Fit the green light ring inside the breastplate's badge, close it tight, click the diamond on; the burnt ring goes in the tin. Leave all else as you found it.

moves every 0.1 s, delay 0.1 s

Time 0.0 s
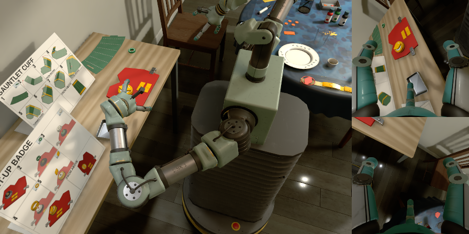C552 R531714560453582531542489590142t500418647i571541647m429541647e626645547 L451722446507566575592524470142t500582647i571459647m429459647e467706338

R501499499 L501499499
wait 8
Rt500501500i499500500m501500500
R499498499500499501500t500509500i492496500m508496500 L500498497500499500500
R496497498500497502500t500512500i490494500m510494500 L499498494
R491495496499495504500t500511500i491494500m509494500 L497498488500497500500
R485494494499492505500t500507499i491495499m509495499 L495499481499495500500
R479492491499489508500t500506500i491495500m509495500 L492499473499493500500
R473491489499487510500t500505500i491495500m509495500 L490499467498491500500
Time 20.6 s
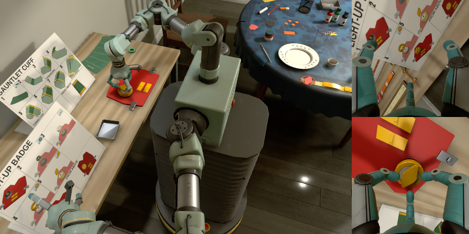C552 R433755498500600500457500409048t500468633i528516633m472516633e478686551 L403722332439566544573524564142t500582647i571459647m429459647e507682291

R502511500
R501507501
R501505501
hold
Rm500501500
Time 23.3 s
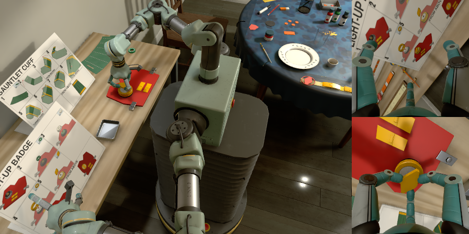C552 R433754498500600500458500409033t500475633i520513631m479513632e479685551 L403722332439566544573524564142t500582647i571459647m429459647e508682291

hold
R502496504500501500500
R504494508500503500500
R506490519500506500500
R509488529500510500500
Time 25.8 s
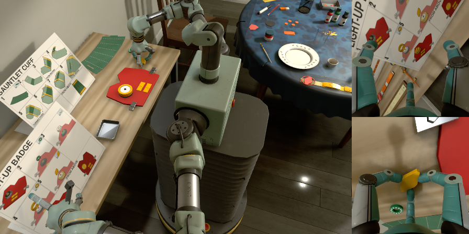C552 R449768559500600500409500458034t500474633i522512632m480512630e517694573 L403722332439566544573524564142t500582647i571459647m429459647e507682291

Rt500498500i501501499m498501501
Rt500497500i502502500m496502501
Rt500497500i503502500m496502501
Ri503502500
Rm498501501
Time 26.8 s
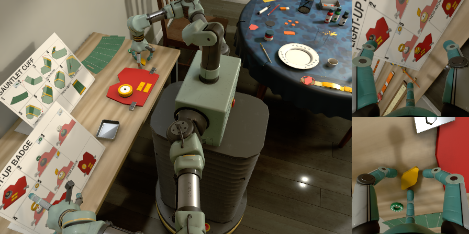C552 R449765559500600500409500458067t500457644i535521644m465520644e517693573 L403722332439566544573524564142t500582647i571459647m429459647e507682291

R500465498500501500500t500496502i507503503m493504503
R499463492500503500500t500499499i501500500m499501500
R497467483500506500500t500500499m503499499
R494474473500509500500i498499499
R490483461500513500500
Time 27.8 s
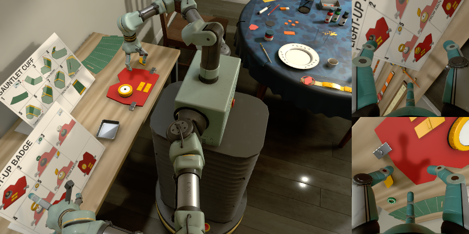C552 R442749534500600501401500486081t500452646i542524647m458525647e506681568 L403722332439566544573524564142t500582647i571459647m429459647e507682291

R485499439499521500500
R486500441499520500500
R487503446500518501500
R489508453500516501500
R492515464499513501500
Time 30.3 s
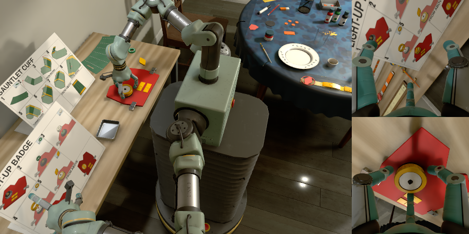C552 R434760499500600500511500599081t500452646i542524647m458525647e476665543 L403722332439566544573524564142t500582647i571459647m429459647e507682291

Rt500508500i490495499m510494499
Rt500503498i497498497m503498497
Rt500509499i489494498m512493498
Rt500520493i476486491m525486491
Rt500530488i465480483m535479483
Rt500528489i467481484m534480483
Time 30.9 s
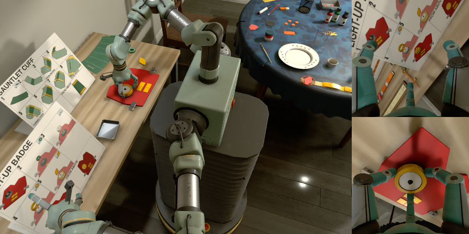C552 R434760499500600500511500599064t500460643i534520643m465521644e476666543 L403722332439566544573524564142t500582647i571459647m429459647e507682291

Ri468482485m533480484
Rt500526490i469482485m532481485
Rt500525491i470483486
Rm531481486
R502498501500498500500t500524491i471483487
R502498501500489500500
R502498501500476500500
R502498501500458500500m530482487
R501498501500444500500
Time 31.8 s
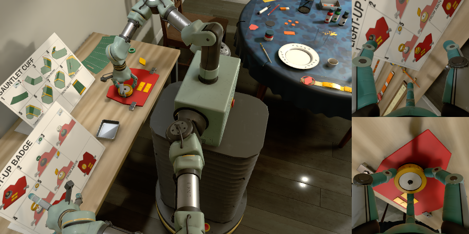C552 R434760499500600500494500600064t500460643i534520643m465521644e476667544 L402722332439566544573524564142t500582647i571459647m429459647e508682291

R501498501499436500500
R501498501499433500500
R501498501500432500500
R501498501500432500500
R501498501500432500500
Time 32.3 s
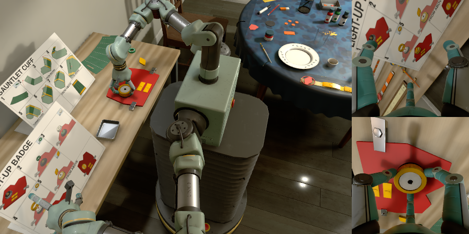C552 R434760499500600500415500552064t500460643i534520643m465521644e478675548 L403722332439566544573524564142t500582647i571459647m429459647e508682291

R501498501500432500500
R501498501500432500500e502524507
R501498501500431500500
R500498501500431500500i472484488
R500498501500432500500
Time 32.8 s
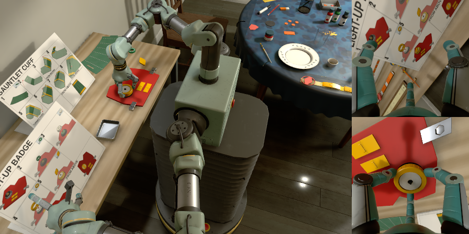C552 R434760499500600500411500454064t500460643i534520643m465521644e479684551 L403722332439566544573524564142t500582647i571459647m429459647e507682291

R500498501500432500500
R500498501500432500500
R500498500500432500500
R500498500500432500500
R500498500500431500500
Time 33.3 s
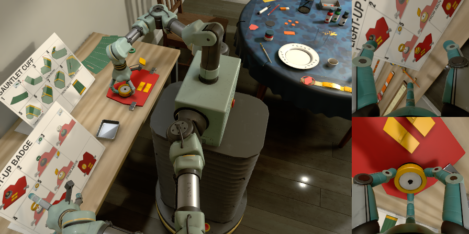C552 R434760499500600500503500400064t500460643i535520643m465521644e479694553 L403722332439566544573524564142t500582647i571459647m429459647e507682291

R500498500500431500500
R501498500500432500500
R501498500500432500500e500521499
R501498500500432500500
R501498500500431501500
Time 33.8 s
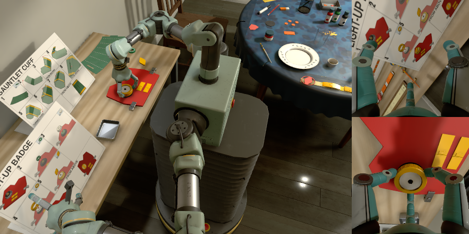C552 R434760499501600500581500442064t500460643i534520643m465521644e480700553 L403722332439566544573524564142t500582647i571459647m429459647e507682291

R501498500500431501500
R501498500500432500500t500524492i471484488m529481487
R501498500500432500500e499521495
R501498500500432500500
R502498500500431500500
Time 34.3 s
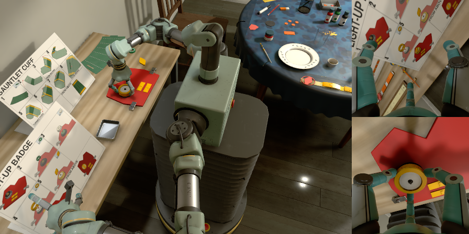C552 R433760499500600500592500539064t500460643i534520643m464520644e480709552 L403722332439566544573524564142t500582647i571459647m429459647e508683291

R502498500500431500500
R502498500500432500500e499523492
R502498500500434500500
R502498500500443500500
R501498501500456500500
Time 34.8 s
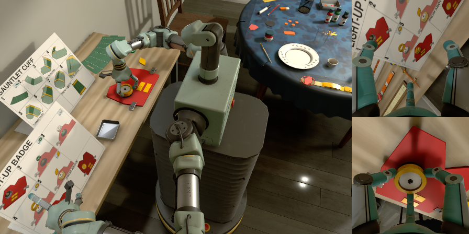C552 R434759499500600500508500600064t500460643i534520643m464520644e480720549 L403722332439566544573524564142t500582647i571459647m429459647e508682291

R501498501500474500500
R501497501500488500500
R501496501
hold
hold
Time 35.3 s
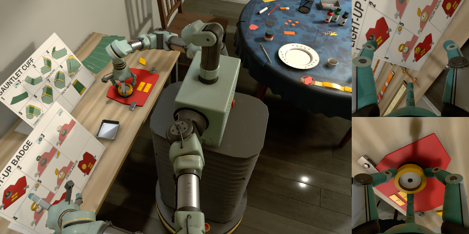C552 R434759499500600500484500599064t500460643i534520643m464520644e480721548 L403722332439566544573524564142t500582647i571459647m429459647e508682291

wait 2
R501496500
R501491500
R501483500
R500477498
R496473493500502500500
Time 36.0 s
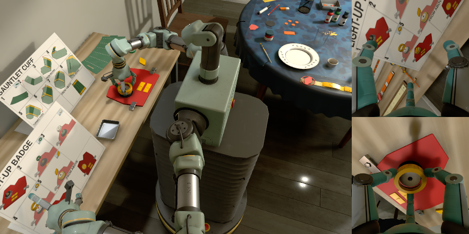C552 R433756499500600500485500599064t500460643i534520643m464520644e479718548 L403722332439566544573524564142t500582647i571459647m429459647e507682291

R491473485499504500500
R483478475499507500500
R476485465500510500500
R470492457500512500500e465492459
R467497453500513500500
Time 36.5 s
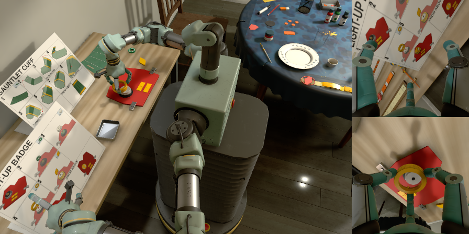C552 R428747491500600500492500600064t500460643i534520643m464520644e471708543 L403722332439566544573524564142t500582647i571459647m429459647e508682291

R470504457500512501500
R474511463500510501500
R482520474500507501500
R489527483500505501500
R495532492
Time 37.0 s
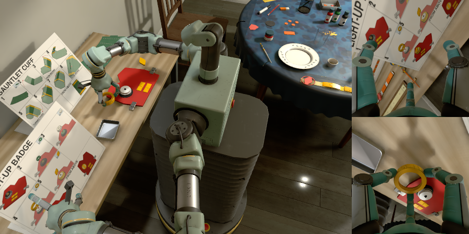C552 R415750473501600500508500600064t500460643i534520643m464520644e459709525 L403722332439566544573524564142t500582647i571459647m429459647e508682291

R499532497
R501527500
R501519501
R501512500
R501506500t500519494i478487492m523485491
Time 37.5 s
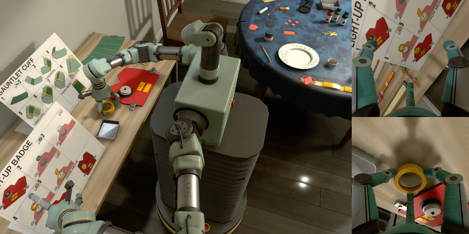C552 R414762471500600500511500599064t500460643i534520643m464520644e460720522 L403722332439566544573524564142t500582647i571459647m429459647e508682291

Rt500507498i492495498m508495498
R501498501t500499501i500500501m500500501
Rt500498503i502501503m499501503
Rt500497503i502501503m498501503
Rt500497502i503502502m497502502
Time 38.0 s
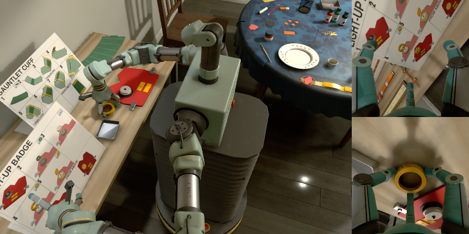C552 R414764471500600500511500599069t500457645i536521645m462522645e461722521 L403722332439566544573524564142t500582647i571459647m429459647e508682291

Rt500496501i504502501m497502501
Rm498501500
Rt500498500
R502497500i502501500
R502491500
R502484501t500505498i495498497m504498498
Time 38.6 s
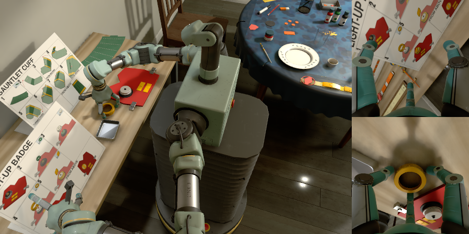C552 R414764471500600500511500599078t500453647i541523647m459524647e461722522 L403722332439566544573524564142t500582647i571459647m429459647e508682291

R502474502i495498498
R505469506500502500500t500505497i496498497m504498497
R510468512500505500500t500505495i496497496m505497496e501475514
R516473521499508500500t500509498i488493497m512493497
R524482532499511500500t500502497i498499496m502499496
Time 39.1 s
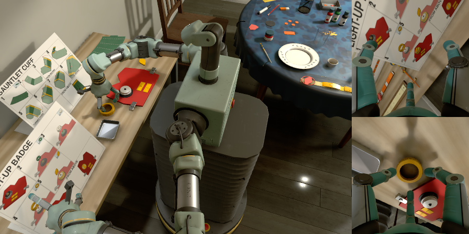C552 R415754473500600501513500599065t500460643i535520643m465520643e460713525 L403722332439566544573524564142t500582647i571459647m429459647e508682291

R529489541500514500500t500506498i493496498m507496498
R534495546500516499500t500497499i505502499m495503499
R534500545500516499500t500502500i498499499m502499499
R530505540500515499500t500496500i504502499m496502499
R525508532500512500500t500498499
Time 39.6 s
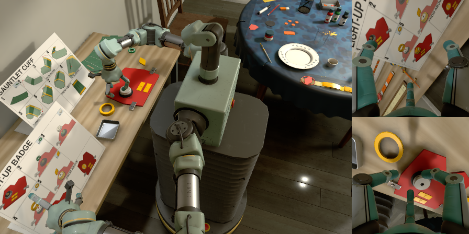C552 R427750489500600500532500595055t500464640i530517640m469518640e470708542 L403722332439566544573524564142t500582647i571459647m429459647e508682291

R517510522500508500500i503502500
R511509514500505500500
R506507507
R503504503
R501502501
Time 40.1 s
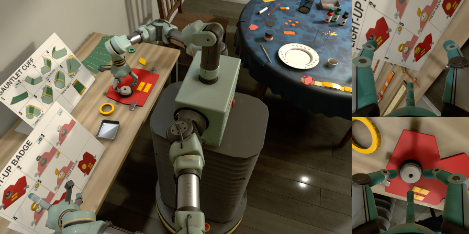C552 R434754499500600500544500590060t500462639i533519639m467519639e479710551 L403722332439566544573524564142t500582647i571459647m429459647e507682291

hold
hold
hold
R501501500
R501504500
R501509500
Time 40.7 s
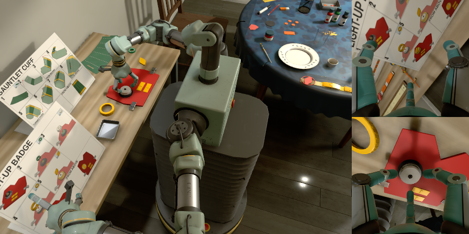C552 R434755499500600500544500590060t500462639i533519639m467519639e479711551 L403722332439566544573524564142t500582647i571459647m429459647e507682291

R501513501
R502514501e502517497
R502513501
R501510500
R501506500
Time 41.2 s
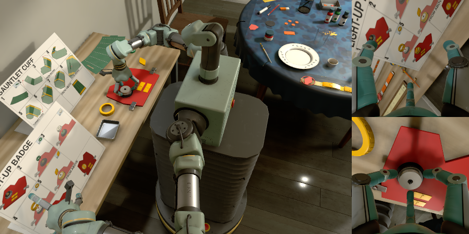C552 R434760499500600500544500590060t500462639i533519639m467519639e480716550 L403722332439566544573524564142t500582647i571459647m429459647e507682291

R501503500
hold
hold
Rt500502498i497498495m504498495
Rt500506494i496498494m504498494
Rt500505494i496498494m504498494
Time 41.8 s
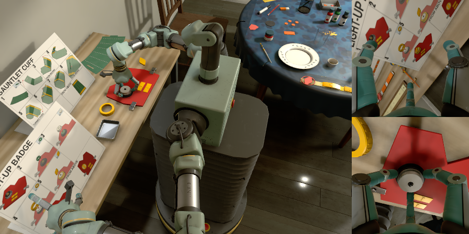C552 R434762499500600500544500590055t500464638i531518637m470517637e480718550 L403722332439566544573524564142t500582647i571459647m429459647e508682291

Ri496497497m504498497
hold
Rt500501500
Rt500502500i500501500m499500500
Rt500502502i496498498m504498498
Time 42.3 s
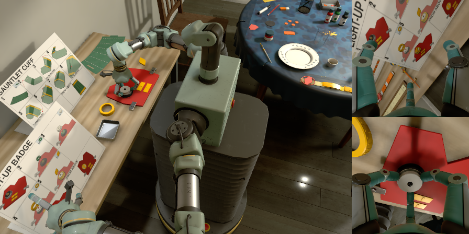C552 R434762499500600500544500590048t500467634i527515633m473516633e480718550 L403722332439566544573524564142t500582647i571459647m429459647e507682291

Rt500505500i492496496m508495496
Rt500507499i490494495m511494495
R501499501t500507497m509495496
hold
Rt500508497i492495497m508495497
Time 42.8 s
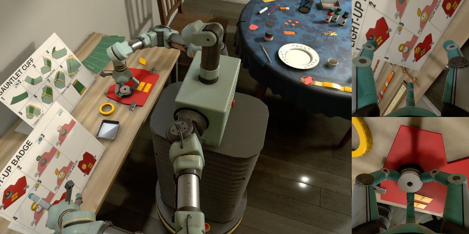C552 R434762499500600500544500590045t500467636i526515632m474515632e480718550 L403722332439566544573524564142t500582647i571459647m429459647e507682291

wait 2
R501498501
R501496501
R501492500
R501488500t500509496m507495498
R502481501
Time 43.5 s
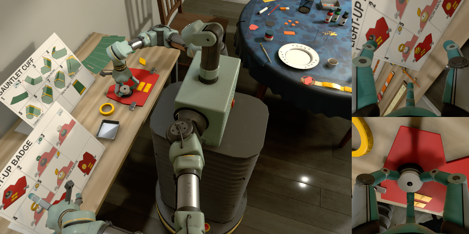C552 R434761499500600500544500590045t500467636i526514632m475515632e480717550 L403722332439566544573524564142t500582647i571459647m429459647e507682291

R502474502
R506470507501503502500t500509495i493496498m507494497
R511469513502506503500
R518472522503510506500
R524476530503513508500
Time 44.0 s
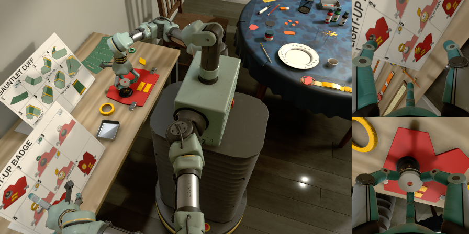C552 R436750502497600502548500588046t500467636i526514632m474515632e481708553 L403722332439566544573524564142t500582647i571459647m429459647e507682291

R529481537504516510500
R532485541504517512500
R534487542504518513500
R534488543503519512500
R534490543501519510500e557500523
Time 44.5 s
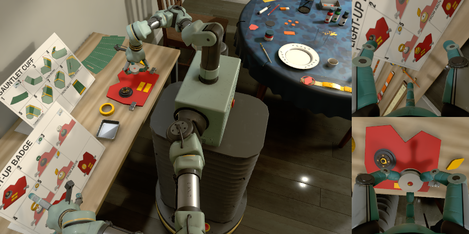C552 R447742518482598510567505574046t500467636i526514632m474514632e498701565 L403722332439566544573524564142t500582647i571459647m429459647e508682291

R534493544499519507500e558502519
R533499544496518502500e559501516
R533503545494518498500e557500512
R532507545492518494500
R532510545491519492500
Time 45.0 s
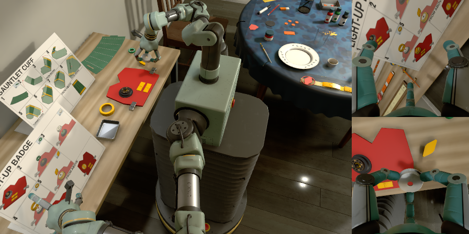C552 R461741538479597511585512552046t500467636i526514632m474514632e524700574 L403722332439566544573524564142t500582647i571459647m429459647e507682291

R531511544491519490500
R531512543492519490500
R528516538493516490500
R524521532495514492500i493495498m507495498
R517527523497510494500
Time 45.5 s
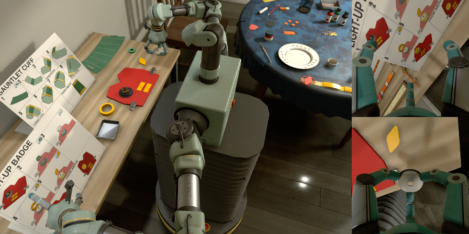C552 R474748556495600502596504526046t500467636i527514633m474514632e542700576 L403722332439566544573524564142t500582647i571459647m429459647e507683291

R511533515498507496500
R506536508
R503535503
R502529501
R501521500
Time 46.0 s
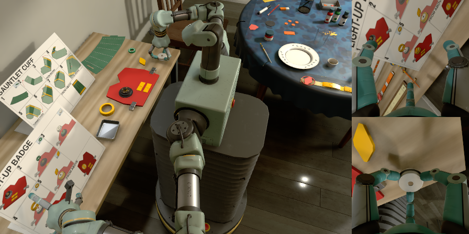C552 R478762561501600500598499518046t500468635i527514633m474514633e547702575 L403722332439566544573524564142t500582647i571459647m429459647e507683291

R501513500
R500507499
hold
hold
R501499500
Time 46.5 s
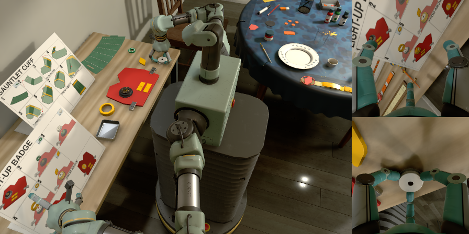C552 R478767561500600500598500518046t500468635i527514633m474514633e547704575 L403722332439566544573524564142t500582647i571459647m429459647e507683291

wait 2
Rt500504498i495498499m503498499
Rt500499500i499500500m501500500
Rt500499501i501501500m499501500
Rt500497503i503501500m498501500
Rt500497504i504502502m497502502
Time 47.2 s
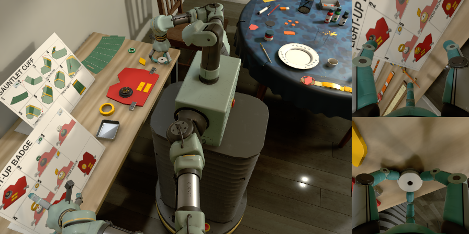C552 R478767561500600500598500518049t500466636i528515634m473515633e547704575 L403722332439566544573524564142t500582647i571459647m429459647e507683291

Rt500495506i506503507m494504507
Rt500492506i504503506m495503506
Rt500494502i501502503
Rt500495499
Rt500495498
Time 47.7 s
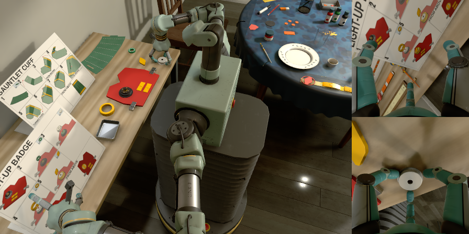C552 R478766561500600500598500518059t500464640i534519640m467519640e547704575 L403722332439566544573524564142t500582647i571459647m429459647e507683291

R501500500t500498497
R501495500t500501500i499500500m501500500
R501486500t500505499i495497494m505497494
R501474500t500506496
R500465498500499501500i496498495m504498495
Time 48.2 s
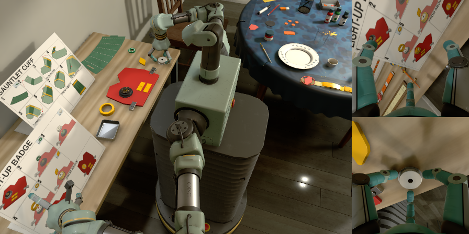C552 R478764561500600500598500518054t500464637i530517636m470517636e547704575 L403722332439566544573524564142t500582647i571459647m429459647e507683291

R499462496501498501500i498499498m502499498
R495463491501496502500t500501499
R490468485503494504500t500502498
R485474477504490506500t500500502i498499499m502499499
R480480469506487508500t500502501i494497497m506497497
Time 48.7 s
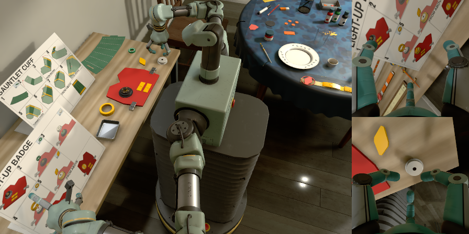C552 R475749558497600502597503524047t500468633i527516633m473516633e545700576 L403722332439566544573524564142t500582647i571459647m429459647e507683291

R476484464507485509500t500501500i500500499m500500499
R473486460508483510500t500501498i502501501m498501501
R472487459508483510500
R472488459509483509500
R473491459508483507500
